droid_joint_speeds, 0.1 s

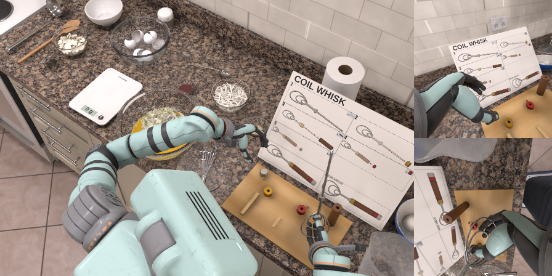R joints 51 61 -78 131 34 -57 -101, 414 -92 115, 77 63 -11, -10 -5 -99, 28, tips 13 16 104, 18 60 104, 3 54 103. L joints 31 45 -24 118 72 -78 81, 472 129 180, 0 -56 -83, -100 4 -2, 50, tips 13 -8 104, 18 -71 105, 4 -71 106. Torso joints 371. Base. Camera -136 -192 1197, 45 37 -81, 61 -79 -2

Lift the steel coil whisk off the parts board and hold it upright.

[-0.11, 0.34, -0.08, -0.25, -0.55, 1.37, -0.71, 0.83, 0.000, 0.000, 0.000, 0.000, 0.000, 0.000, 0.000, 0.000, 0.000, 0.10, 0.11, -0.03, -0.13, 0.35, 0.01, -0.42, 0.38, 0.000, 0.000, 0.000, 0.000, 0.000, 0.000, 0.000, 0.000, 0.000, 0.000, 0.000, 0.000, 0.00]
